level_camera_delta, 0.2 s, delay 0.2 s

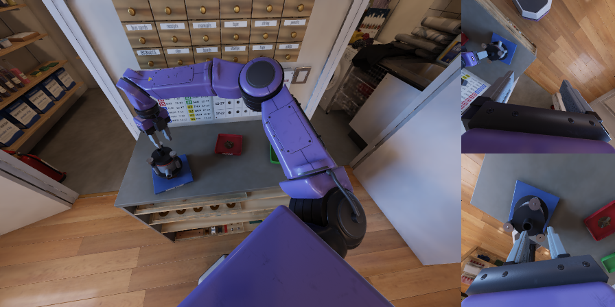R -257 418 410, 0 100 0, 59 0 81, 38. L -445 146 189, 0 100 0, -77 0 -64, 94. Base. Head -40 50. Camera 630, 0 77 64, 100 0 0

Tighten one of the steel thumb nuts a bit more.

R515504490500375500500 L500500500 B500500500 E500500
